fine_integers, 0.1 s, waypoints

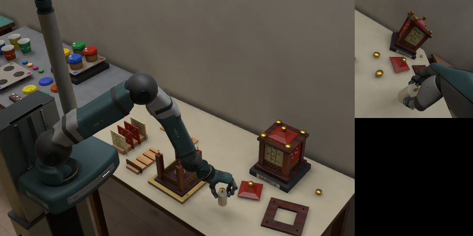R 408 432 104, 1 0 -100, 65 76 1, 30, tips 15 23 124, 24 67 126, 6 69 125. Base. Camera 1090 -585 1361, -53 61 -59, 79 61 -7
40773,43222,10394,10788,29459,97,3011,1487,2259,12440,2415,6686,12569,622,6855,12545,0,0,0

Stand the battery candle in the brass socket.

35946,44523,12394,9551,29926,-42,1501,1501,2820,12333,2400,6394,12464,615,6443,12416,-1,0,6
